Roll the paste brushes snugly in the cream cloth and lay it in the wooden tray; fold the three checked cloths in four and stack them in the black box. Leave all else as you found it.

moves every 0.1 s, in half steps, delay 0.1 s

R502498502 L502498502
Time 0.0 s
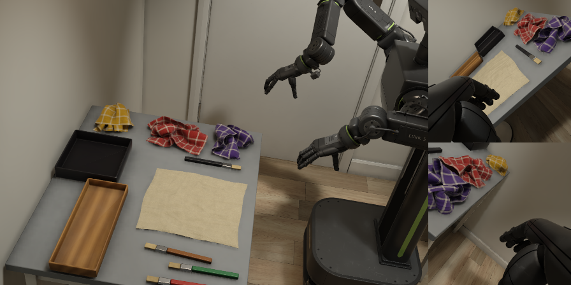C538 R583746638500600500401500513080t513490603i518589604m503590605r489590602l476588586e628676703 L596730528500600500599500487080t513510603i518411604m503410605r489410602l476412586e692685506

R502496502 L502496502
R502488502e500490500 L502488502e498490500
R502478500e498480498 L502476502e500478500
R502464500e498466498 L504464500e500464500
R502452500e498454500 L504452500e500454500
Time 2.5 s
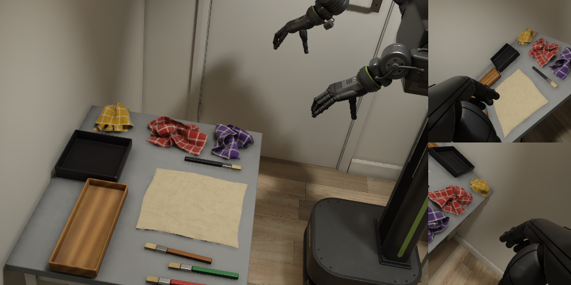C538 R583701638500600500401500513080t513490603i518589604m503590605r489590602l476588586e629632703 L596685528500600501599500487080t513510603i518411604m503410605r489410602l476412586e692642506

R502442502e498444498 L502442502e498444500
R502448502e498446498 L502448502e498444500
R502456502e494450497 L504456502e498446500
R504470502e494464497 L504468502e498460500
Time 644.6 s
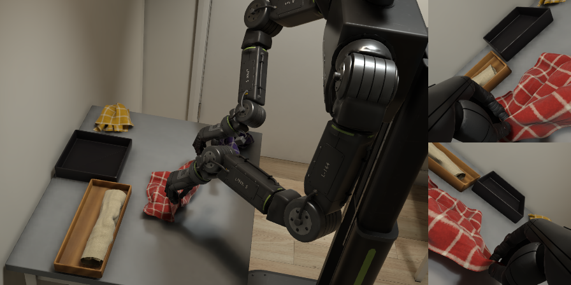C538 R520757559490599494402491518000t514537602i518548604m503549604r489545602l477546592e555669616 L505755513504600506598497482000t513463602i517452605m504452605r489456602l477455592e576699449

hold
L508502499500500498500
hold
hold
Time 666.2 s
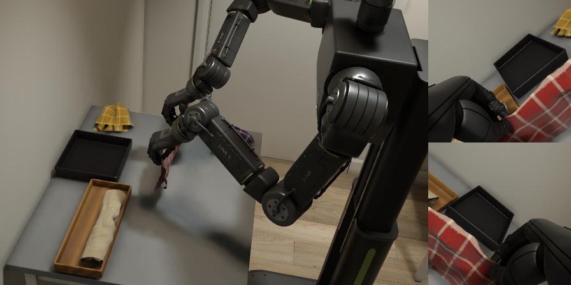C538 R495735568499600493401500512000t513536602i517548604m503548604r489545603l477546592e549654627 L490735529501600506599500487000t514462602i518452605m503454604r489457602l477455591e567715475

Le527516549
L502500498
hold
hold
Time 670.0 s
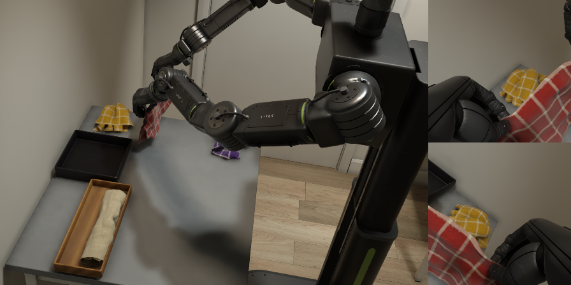C538 R482738623499600493402501520000t513536602i517548604m503548604r489545603l477546592e564650639 L474738584508597522594500466000t514462602i518452605m503454604r489457602l477455591e530683501

R494524503 L494524503e509480535
R498528504 L496526504e509480531
R506528503501502506500 L504526500503500506500e505494513
R514528499503502514500 L512524497505500513500e503512492
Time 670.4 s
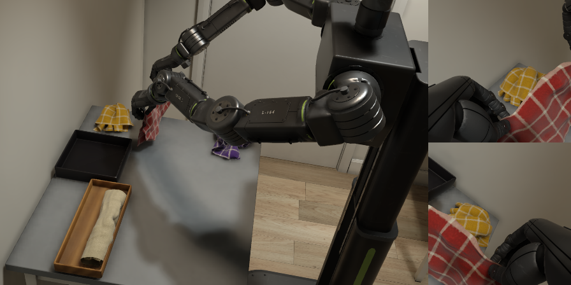C538 R481742623499600493402501519000t513536602i517548604m503548604r489545603l477546592e562652637 L473742585508597522594500465000t514462602i518452605m503454604r489457602l477455591e531681504

R526526497504500519500 L524524496506500519500e500524476
R534526497504500520500 L533526495508500521500e499526468
R541526494504500522500 L541526494508500521500e499526466
R545526494504500520500 L547528491508502519500e503530466
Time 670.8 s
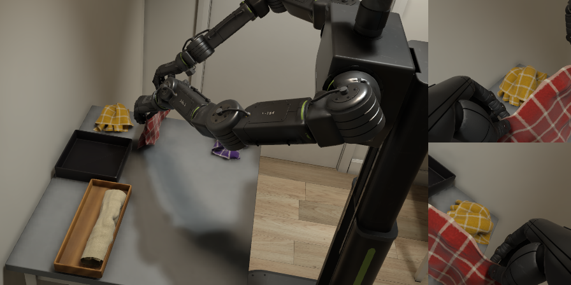C538 R483746624493600495402494520000t513536602i517548604m503548604r489545603l477546592e567658639 L474745585502597524594507466000t514462602i518452605m503454604r489457602l477455591e531684501

R549526493504500520500 L551528491508502517500
R551526493504500520500 L553528489508500517500
R551528491504500519500 L553530489508500517500
R549528493504500519500 L551530491506500517500
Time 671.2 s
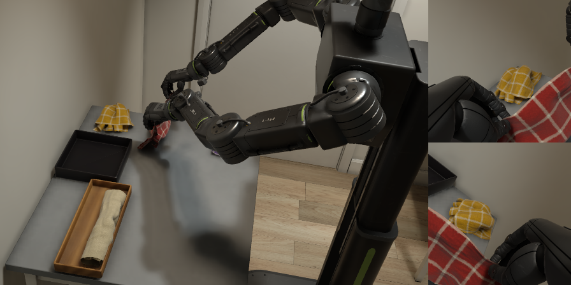C538 R489750623482598497403483520000t513536602i517548604m503548604r489545603l477546592e576665641 L481750585492596528592518466000t514462602i518452605m503454604r489457602l477455591e532690495

R547530491504500519500 L547532493506500517500
R545532490504500519500 L545532492506500517500
R543534492504500519500 L543532492506500517500
R543534492504500519500 L543532492506500517500
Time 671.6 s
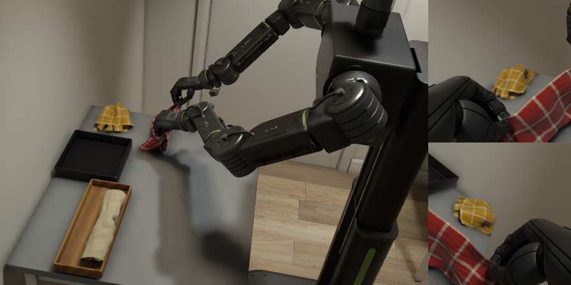C538 R497756622471596499406472519000t513536602i517548604m503548604r489545603l477546592e583671641 L489756584482593532590529467000t514462602i518452605m503454604r489457602l477455591e537696492

R541532494504500519500 L543532492506500517500
R541530492504500517500e517524492 L541532492506500517500
R539528492503498514500 L539528492507500515500
R537526492503498512500 L537526494507500513500
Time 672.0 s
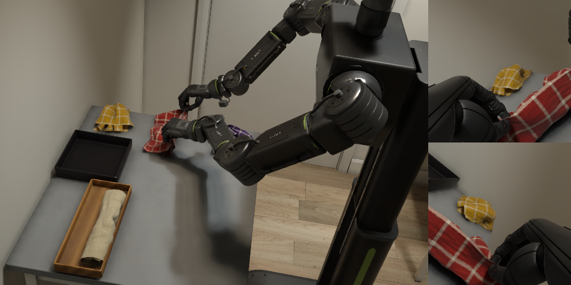C538 R503761621462592501409462519000t513536602i517548604m503548604r489545603l477546592e588676640 L495761583474590535587538468000t514462602i518452605m503454604r489457602l477455591e542701491

R535524493503500512500 L535524493505500511500
R535524493503500512500 L533524493505500511500
R533522493503500512500 L533522493503500510500
R531520493503500510500 L531520493505500511500
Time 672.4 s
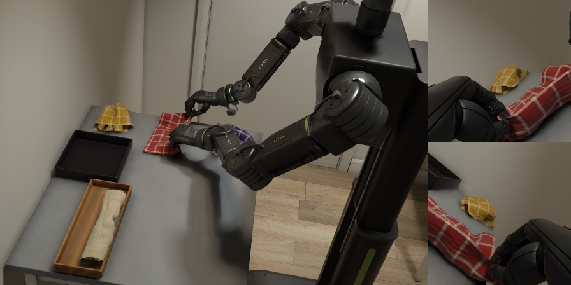C538 R509765621456590502412456518000t513536602i517548604m503548604r489545603l477546592e590679639 L500765582468587537584544469000t514462602i518452605m503454604r489457602l477455591e547704491

R531518493503500510500 L531518493503500510500
R529516495501500510500 L529516495505502511500
R520510496501500508500 L522512496
R512506497 L512506497502500504500
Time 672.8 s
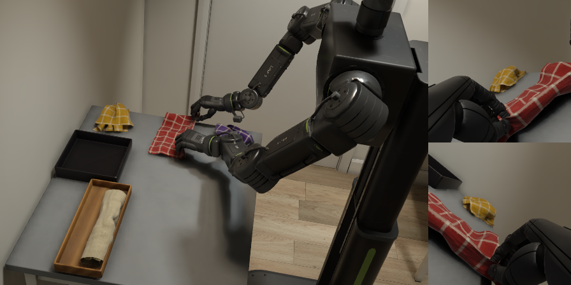C538 R513768620450587503415451517000t513536602i517548604m503548604r489545603l477546592e592681637 L505768581463584539581550470000t514462602i518452605m503454604r489457602l477455591e550706492

hold
hold
hold
hold
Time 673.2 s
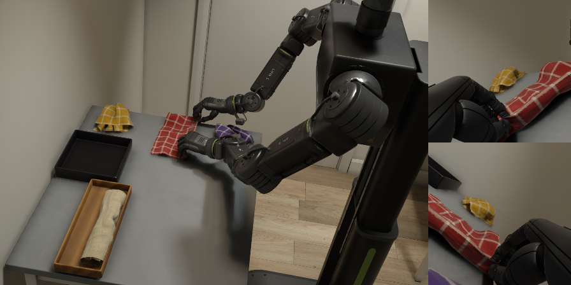C538 R514769620449586504416449517000t513536602i517548604m503548604r489545603l477546592e592682637 L506769581462583540581551470000t514462602i518452605m503454604r489457602l477455591e551707492

hold
Rt502514494 Lt501488495
Rt502512495i500491497 Lt500492497i499509497m500502500r500499500l500499500
Ri500492497 L502498496t499502501i499503499m500498501r500495500l499495501
R502496498t501507497i501494498m500499500r500501500l500501500 Lt499509502i499499500m500496501r500493500l499494500
R504496496t500498501i501500500m500502501r500504500l500505500 L504496496t499511502i499498500m500495501r500493500l500494500
R506496497t500491502i501504501m500504501r500507500l500507500 L506496497t499511502i500495500m500495501r500495500l500495500
R506496497t499491502 L506496497t500506501i500497500m500497500
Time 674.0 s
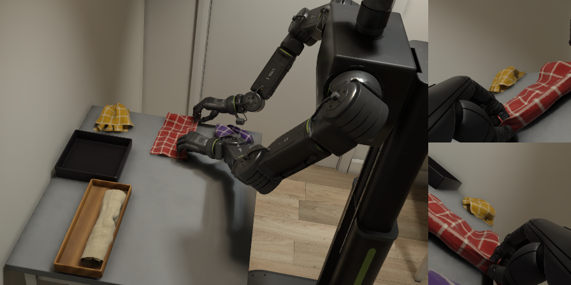C538 R515769620449586504416449517001t513535603i518548605m503549605r489548603l477549592e592682637 L507769581462583540580551470007t513470604i517450605m503450605r489450602l477449592e551707492

R508496499t499490501i500506500m500505500r500506500l500506500 L508496497t500504500i500496500m500497500r500496500l500496500e507508495
R510494497t500496500i500502500m500502500r500502500l500503500 L509494495t500502500
R515492495t500496500i500504500m500503500r500503500l500504500 L515492493t500502500i500497500m500497500r500497500l500497500
R521490494 L519488492t500503500i500497500m500497500r500497500l500497500
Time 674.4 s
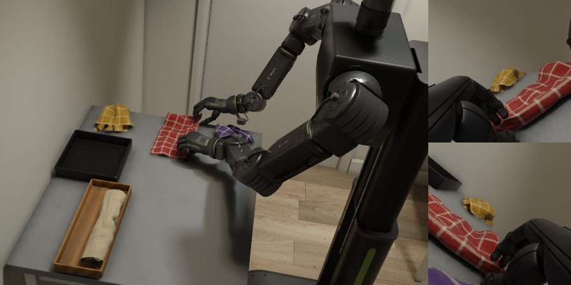C538 R516769620449586504416449517015t512525604i518553605m503554605r489554603l477555592e593682637 L508769581462583540581551470017t513475604i518446605m503446605r489445602l477444592e552708491

R525486494t500497500i500503500m500503500r500503500l500503500 L523486490
R525482494t500497500i500502500r500503500l500503500 L523482488t500503500i500498500m500498500r500498500l500497500
R517472496500498496500t500497500i500502500m500502500 L519474486498498500500i500498500m500498500r500498500
R508462499501498494500t500497500i500503500m500502500r500503500l500502500 L512464483496496498500t500502500i500498500m500498500r500498500l500498500
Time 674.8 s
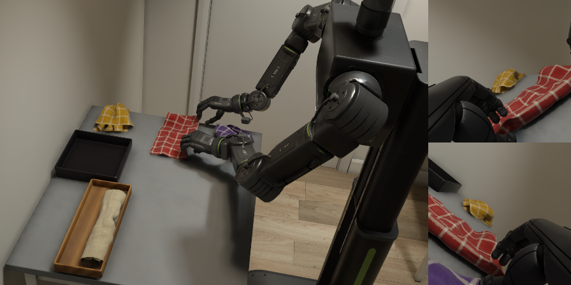C538 R519767619449586504416449517022t512522604i518557605m503557605r489557603l477559592e595680639 L511766580462583540580551470023t512478604i518443605m503443605r489443602l477441592e552709488

R502448502499498492500m500503500l500502500 L506452480496494496500i500498500
R500438504499496490500t500498500i500503500r500502499l500503500 L500440476496492496500t500502500i500498500m500498500r500498500l500498500
R497432506499496490500t500498500m500503500r500502499 L501434470494492495500t500502500l500498500e479496464
R497430506499496490500t500497500i500502500r500503500l500503500 L499430466494490495500e478494462
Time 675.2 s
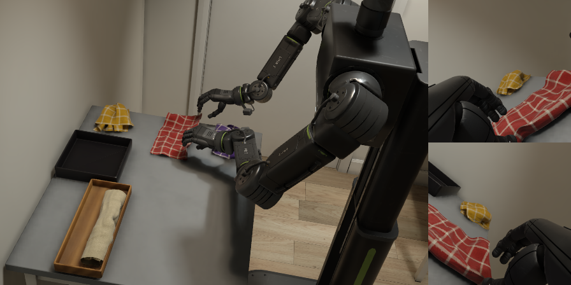C538 R520759620453588503413453516028t512519604i518560605m503560605r489560602l477562592e597674642 L512759577462585536583549472027t512480604i518441605m503441605r489440602l477439592e551710482

R495434508499494488500m500502500 L500428458494490495500
R493440511501494488500t500497500i500502500m500502500r500502500 L497428449492490495500i500499500m500499500r500499500
R486442517501492488500 L496428435492490495500
R482446520499492486500i500502500m500502500r500502500l500502500 L496428421490490495500
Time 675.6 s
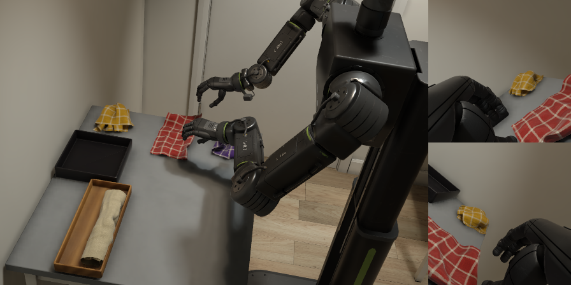C538 R519749621459591502410459514033t512516604i518562605m503562605r489563602l477564592e599665645 L511748570463587531585546475029t512481604i518440605m503440605r489439602l477438592e548709475

R476446522499492486500m500501500 L495428409490492495500e513510427
R474448523499492486500t501498500i500502500m500501500 L492426401490492495500t500501500l500499500e540520424
R472450523499492488500m500501500 L490428395490490495500e561528428
R473454525499490488500t500498500m500502500r500502500l500502500 L489428390492490495500e573528435
